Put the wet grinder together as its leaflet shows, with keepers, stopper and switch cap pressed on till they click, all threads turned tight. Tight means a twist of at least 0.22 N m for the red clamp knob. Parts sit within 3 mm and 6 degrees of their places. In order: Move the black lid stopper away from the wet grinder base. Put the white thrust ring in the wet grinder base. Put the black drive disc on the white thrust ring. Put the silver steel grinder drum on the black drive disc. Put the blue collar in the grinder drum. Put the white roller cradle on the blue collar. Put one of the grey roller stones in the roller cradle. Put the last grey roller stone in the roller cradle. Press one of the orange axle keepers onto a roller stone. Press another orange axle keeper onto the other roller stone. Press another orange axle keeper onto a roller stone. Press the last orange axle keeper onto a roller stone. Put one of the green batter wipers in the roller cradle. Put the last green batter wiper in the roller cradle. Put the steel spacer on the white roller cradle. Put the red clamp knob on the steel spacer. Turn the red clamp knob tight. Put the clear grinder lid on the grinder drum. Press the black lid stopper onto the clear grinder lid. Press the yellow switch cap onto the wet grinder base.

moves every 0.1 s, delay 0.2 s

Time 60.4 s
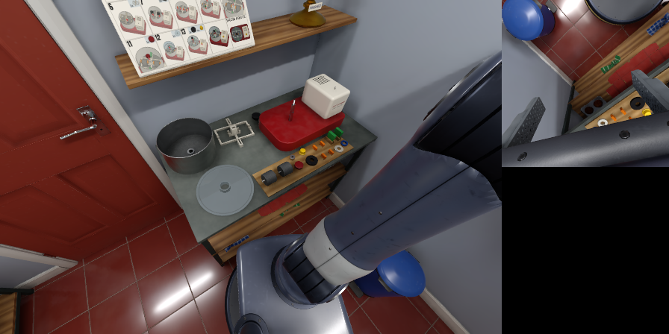C556 R617612324500600501401501489110e552527277

hold
B500499504
B499496516
R500500500 B498493531
B498490544
B498488555
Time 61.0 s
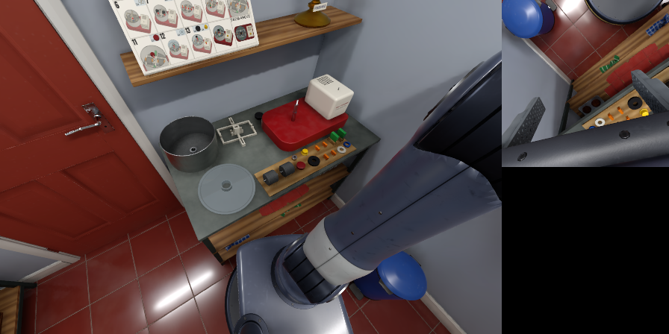C556 R617612324500600501401501489110e552527276

B497485564
B497484569
B497484570
B497485566
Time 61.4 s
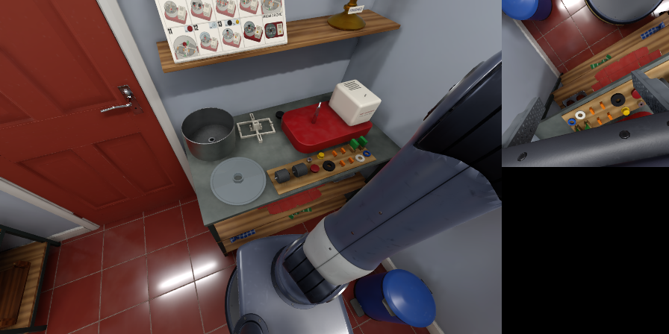C556 R617612324500600501401500489110e552527276

B498487559
B498489550
B498492537
B499495522
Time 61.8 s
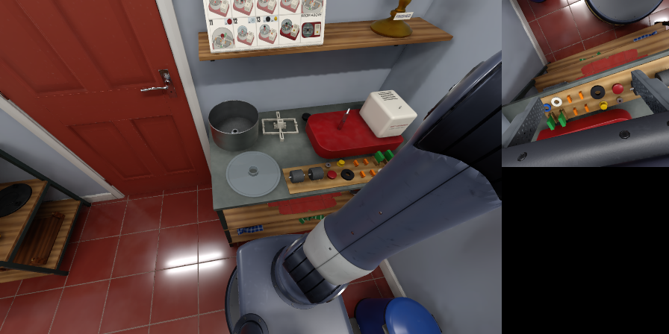C556 R617612324500600501401500489110e552527276

B500496509
B502489501
B505476499
B508461500
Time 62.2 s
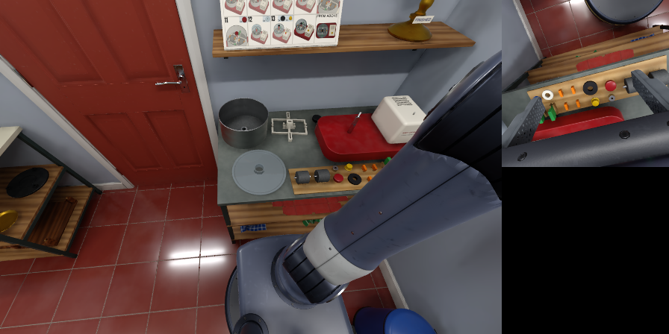C556 R617612324501600501401501489110e553527277

B510452500
B511447500
B512447500
B511451500
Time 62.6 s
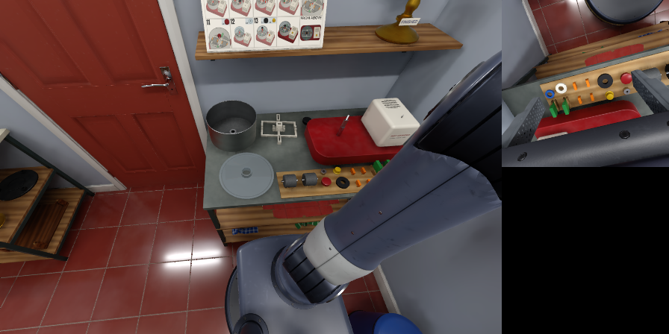C556 R617612324500600501401501489110e552527277

B508459500
B505472500
B503487500
hold
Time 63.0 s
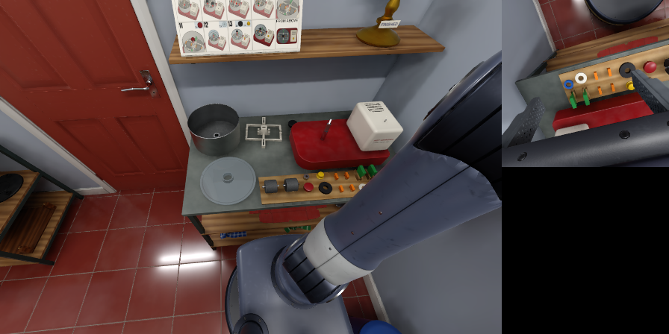C556 R616612324500600501401500489110e551527276

hold
hold
hold
hold
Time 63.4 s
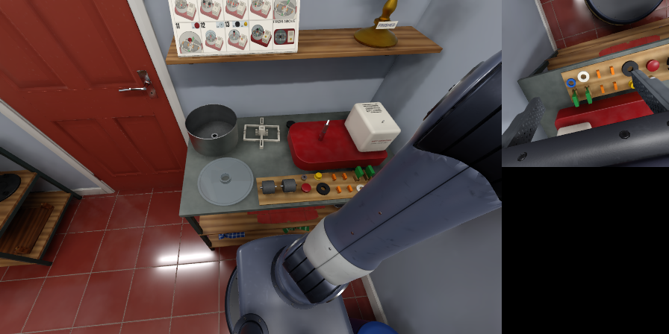C556 R617612324500600501401500489110e552527277

hold
R497498505500500500460
R493498512501500500460
R489500520502500500460
R487502525502500500468
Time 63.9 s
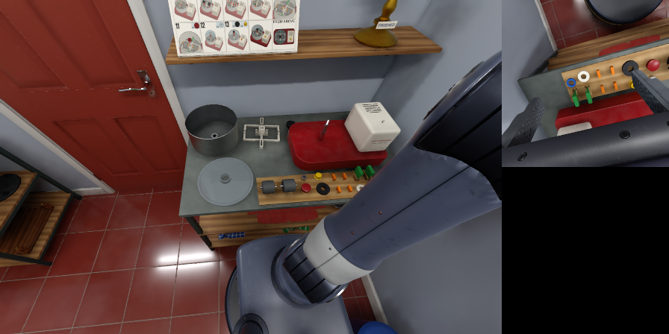C556 R616612326500600501401500489105e552527277

R487503524502500500500
R488503522503500500500
R484502528503500501500
R479501538504500501500
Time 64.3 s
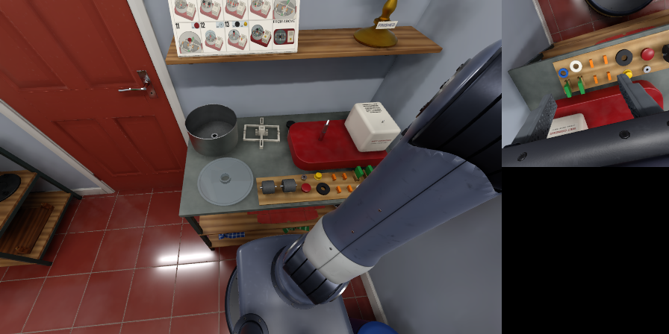C556 R611613336500600504401501489069e552528280

R476499545504500500500
R475497544504500500500
R478496538504500501500
R483497529503500501500
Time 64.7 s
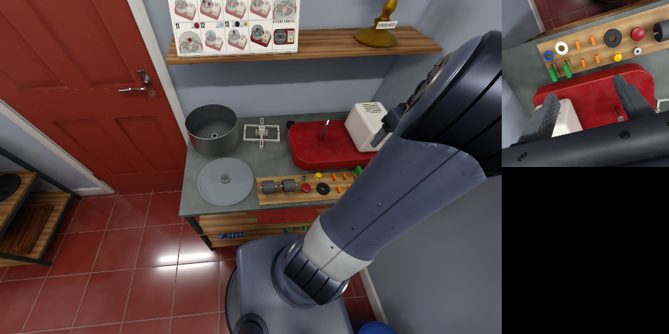C556 R601613353500600509401501489069e552529286

R488498522503500500500
R489499520503500500500
R485503528503500501500
R480507539504500501500
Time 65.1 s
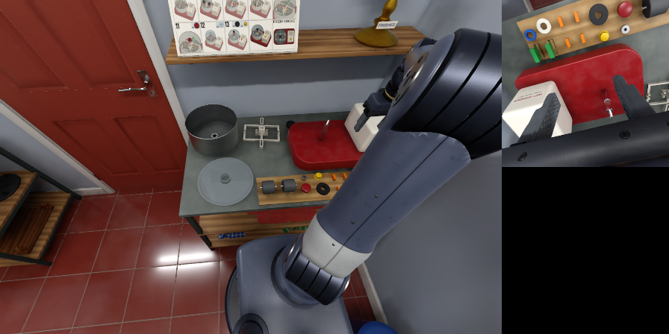C556 R594612365499599513401501489069e551530290

R478514545505501500500
R478520546505501500500
R479525546505500501500
R481528544505500501500
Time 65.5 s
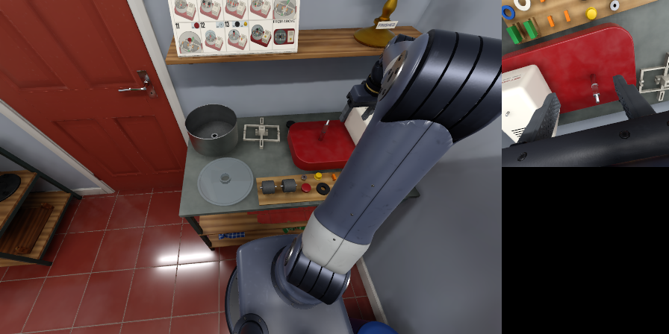C556 R586616383499598519400501490069e552535301

R482531543506500501500
R483533542506500500500
R485534540505500500500
R486533538505500501500
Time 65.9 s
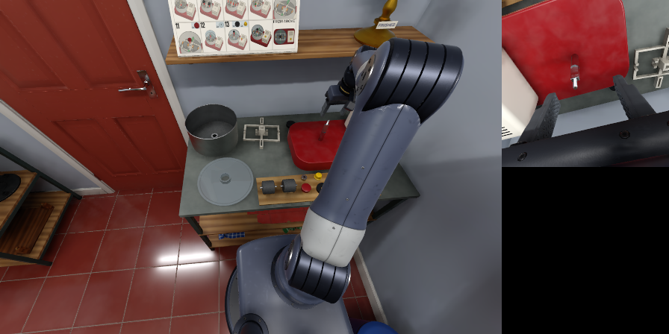C556 R577629403498597526400500490069e552543315

R488530533505500501500
R489527528504500500500
R489529530504500500500
R488533534505500500500
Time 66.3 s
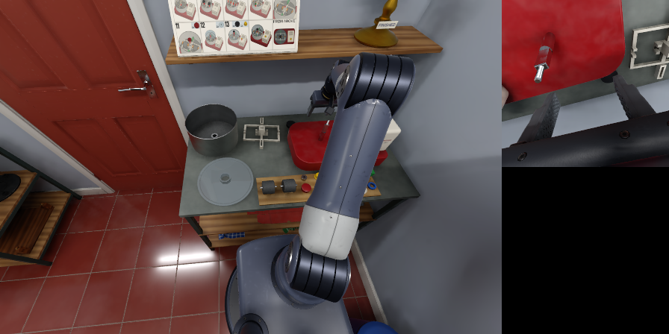C556 R571643419497595532400500490069e552554328

R487535536505500500500
R486535536505500501500
R487535536505500501500
R487534535505501500500
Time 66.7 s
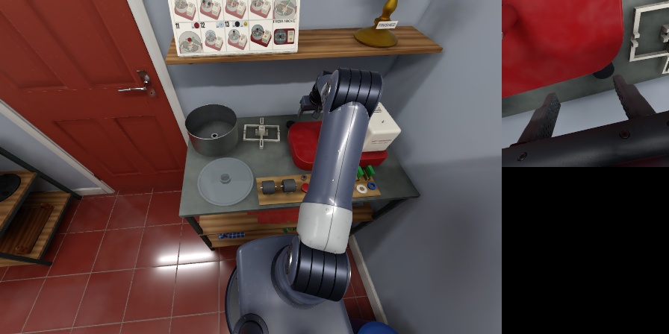C556 R565658434497593537400500490069e551569340

R488532533504501500500
R489530529504500501500
R493522520
R497513511502500500500
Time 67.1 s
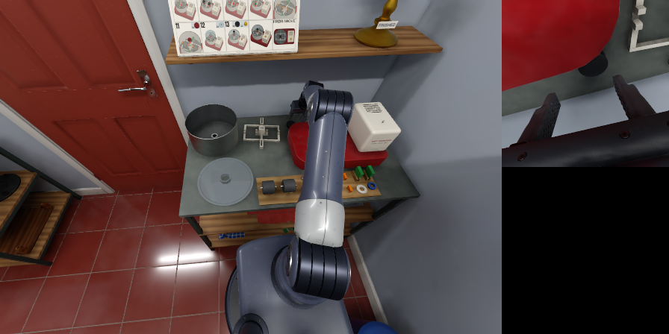C556 R559673449496591542400500491069e549588349

R499506505
hold
R500498500501500500500
hold
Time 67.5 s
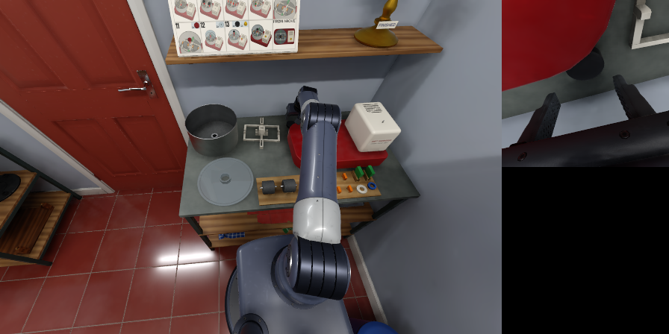C556 R558679454496590544400500491069e548594351

R500499499
R500500499
R499504498
R498510498
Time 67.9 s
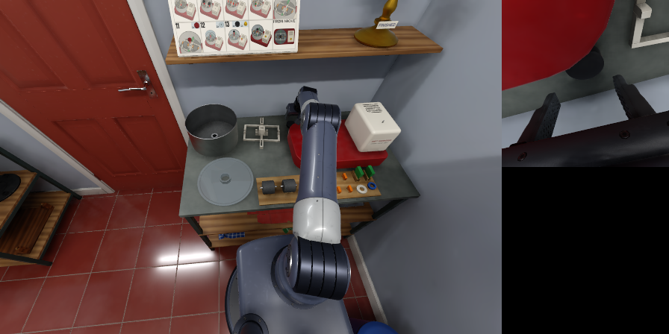C556 R558679454496589545400500491069e548594351

R497516498
R497519498
R498517498
R500511498
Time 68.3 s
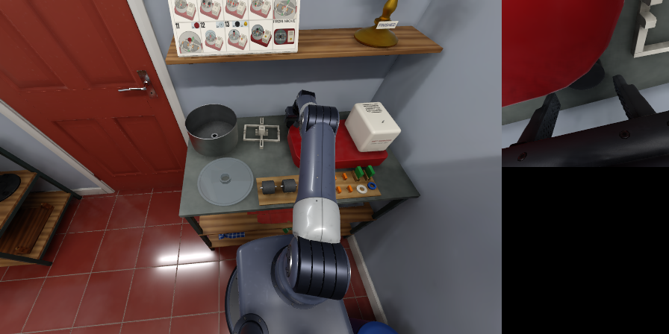C556 R557685454496589545400500491069e548597352

R500505499
hold
hold
R500499499500500500472
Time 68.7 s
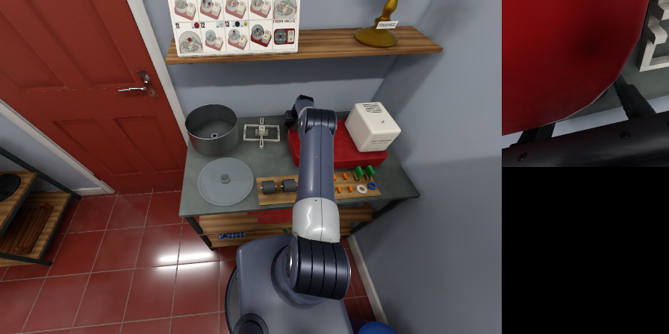C556 R557689454496589545400500491069e548600352

hold
hold
hold
hold
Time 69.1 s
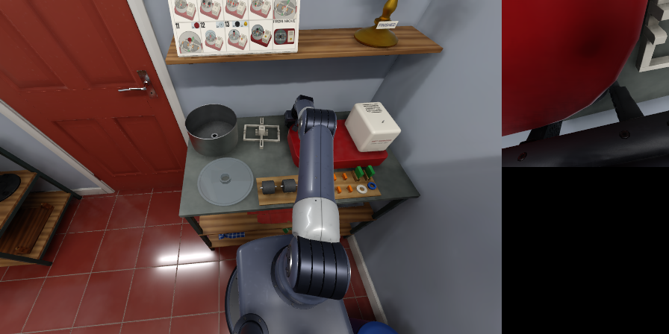C556 R557689454496589545400500491051e548600352

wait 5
R501498499
hold
R500498498
hold
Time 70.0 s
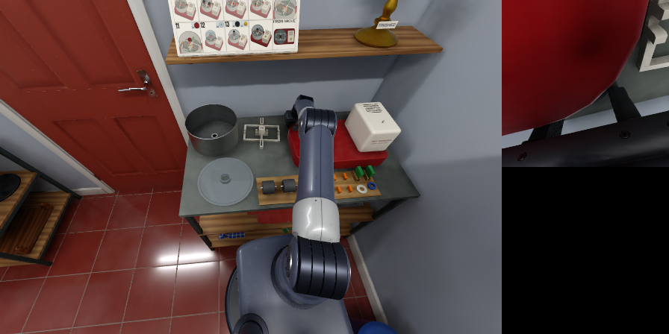C556 R557688454496589545400500491050e548599352

hold
R500493499
R500485499
R500476499
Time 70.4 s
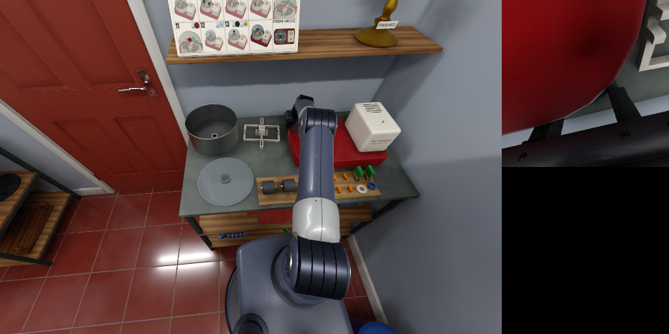C556 R557687453496589545400500491050e548598352

R499469498
R498465494500499500500
R496464490500498500500
R492466483500497500500
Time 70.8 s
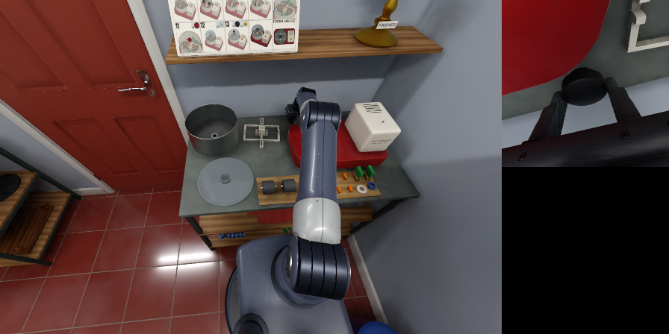C556 R556675452495589545400500490050e547589349

R488469476499496500500
R487480473499496500500
R488491474500496500500
R490499477500496500500
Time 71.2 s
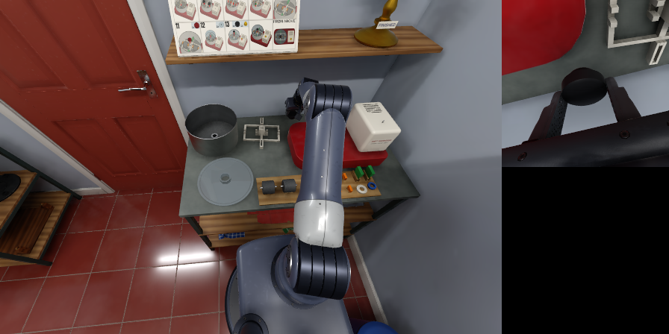C556 R552663443493589544401500485050e545572343

R491501478499496500500
R487503471499495500500
R484504463500494500500
R486503464500494500500
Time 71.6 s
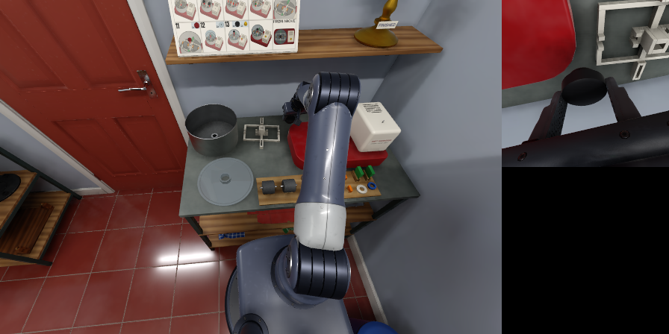C556 R547664432491590543402500479050e544564338

R490503470500495501500
R493504477499497501500
R495504481499497500500
R491508475500496500500
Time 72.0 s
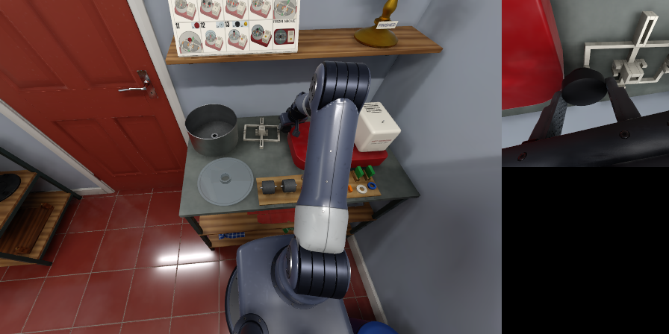C556 R542665420487590543404500472050e542557332

R488512468501495500500
R488513470500495500500
R490511475500495500500
R489512476500495500500
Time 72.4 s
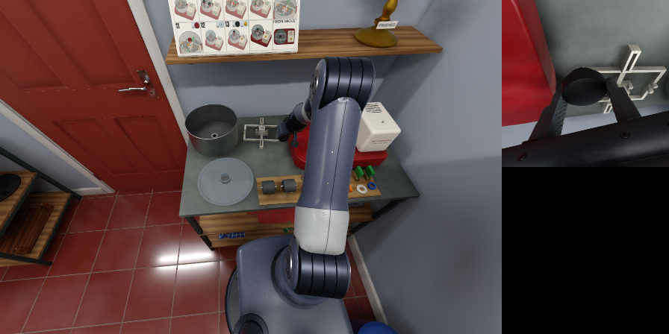C556 R537671407484589542406500465050e541553330

R488515475500496501500
R489522476500496501500
R491527480500496500500
R495524488
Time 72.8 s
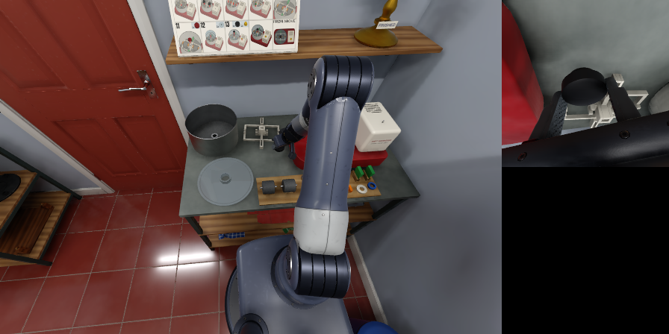C556 R532680397481589541409500459050e540554330

R499516495
R500508498
hold
hold
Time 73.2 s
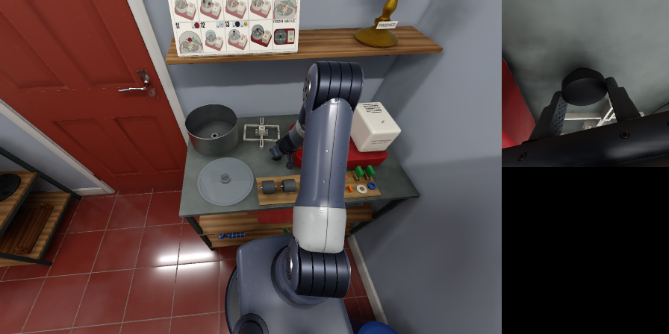C556 R531686395481589540409500458050e540558334

hold
R501500499
hold
R500501499
R500502499
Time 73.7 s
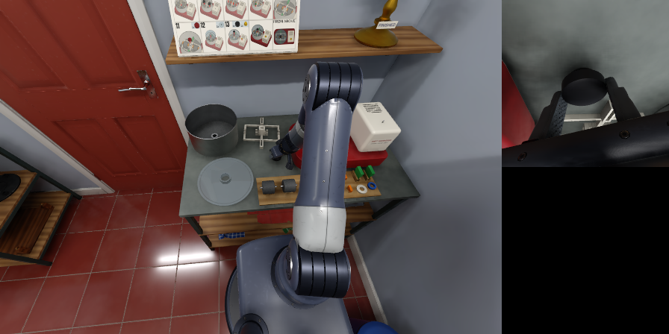C556 R531686395481589540410500457050e540558334

R500503500
R500504500
R500504499
R500503499
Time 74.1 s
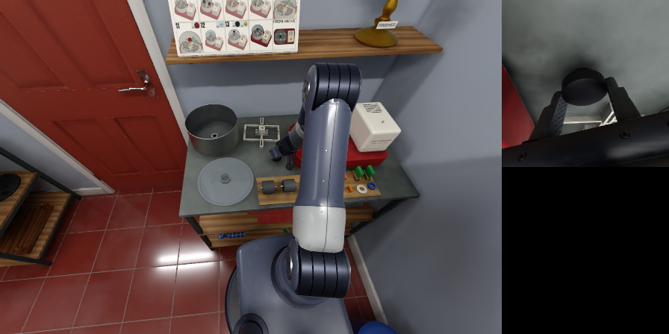C556 R531687395481589540409500458050e540559335

R501503499
R501504499
R500503499
R500499499
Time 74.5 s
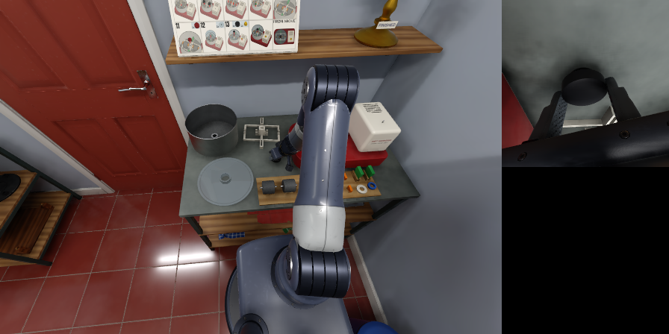C556 R531689395481589541409500458050e540560336

hold
hold
hold
hold
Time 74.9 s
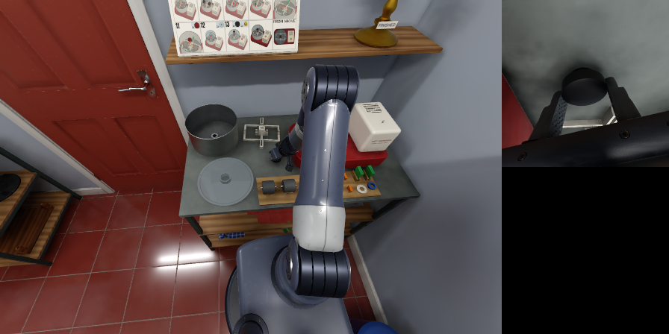C556 R531689394481589540409500458050e540560336

hold
R500499500500500500511
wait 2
R501500499
R501496499
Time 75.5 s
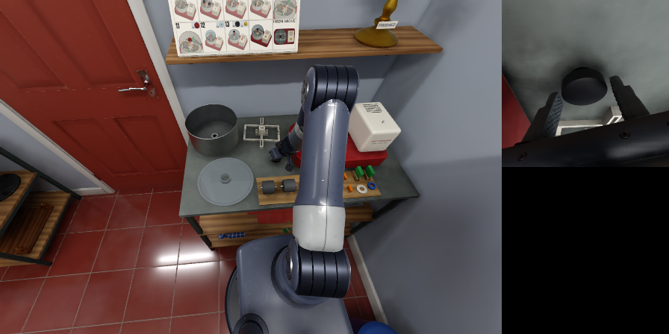C556 R531689395481589540409500457061e540560336

R500490499
R501482499499501501500
R503474498499502501500
R508469496499508502500
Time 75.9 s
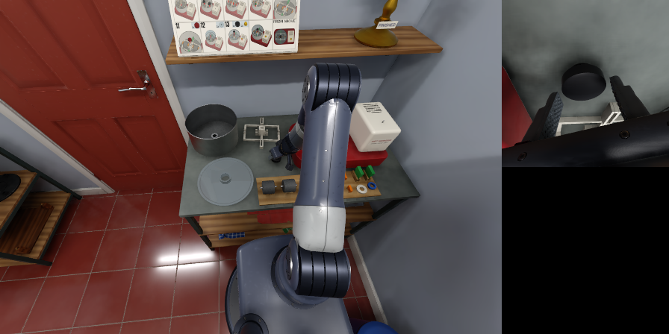C556 R531685395480590540409499458061e540557333

R515468492497518506500
R521472490496525508500
R523479489496527508500
R520486491496524508500
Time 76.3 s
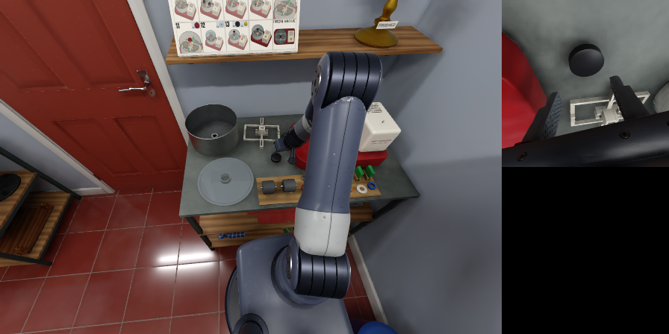C556 R537672392483590541402490481061e542548324

R516490492497519507500
R518492492498521507500
R523492489497527509500
R528492487497532510500
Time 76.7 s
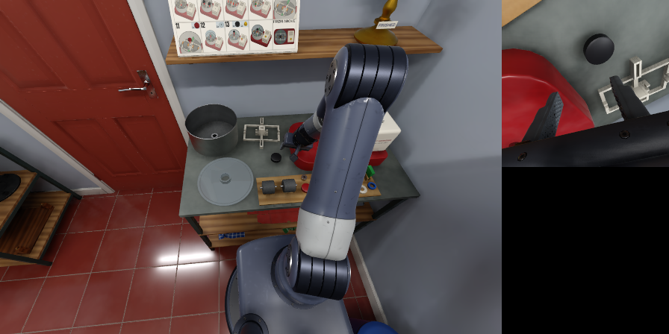C556 R547667387488590542405477521061e545544318

R531492486497535511500
R533494485498537513500
R534496485499537513500
R533498485499536512500
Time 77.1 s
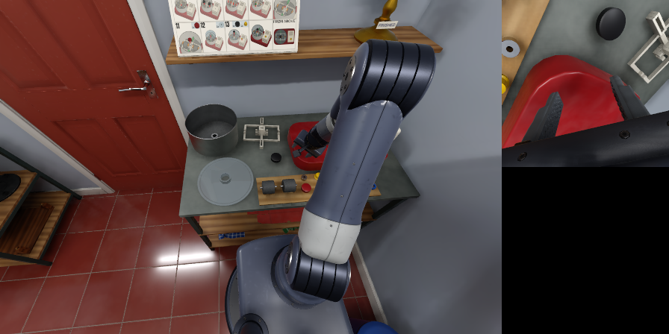C556 R559664382493590543429465561061e550541313

R532499486499535512500
R530501487500533512500
R528501487501530511500
R529502487501530511500
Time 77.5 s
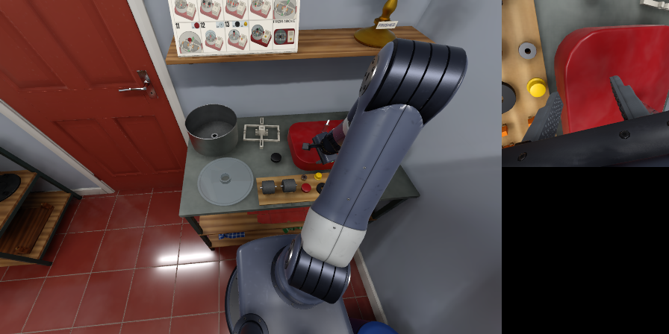C556 R573663376499589545479456587061e555540309

R531503486501533512500
R533504485502536513500
R533505485503536513500
R533506485504536514500
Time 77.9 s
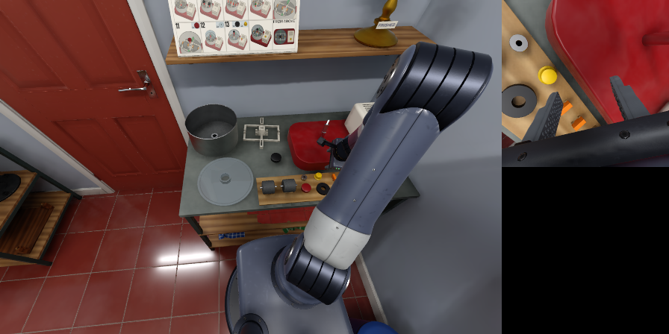C556 R586665370505589546531455584061e561540307

R532507485505536514500
R532508485505536514500
R531510485505534513500
R528509487505531512500
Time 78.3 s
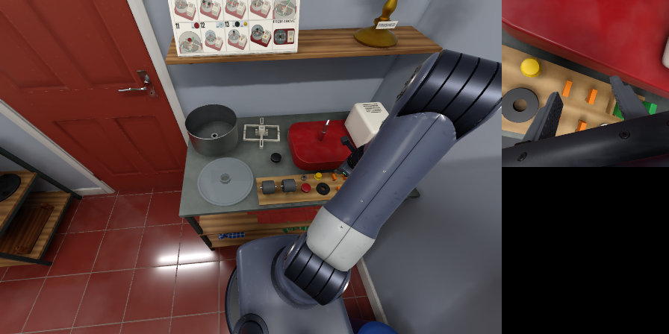C556 R601668364511587548579463549061e569543306

R523508489505526510500
R522509490505525510500
R525510488506528512500
R527512487507530513500
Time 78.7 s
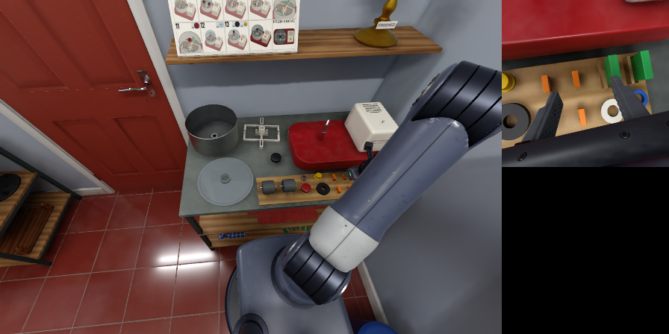C556 R612672359517586548597477508061e577546305

R526513487507529512500
R521511490506524510500
R514508493504516506500
R507505496502508503500
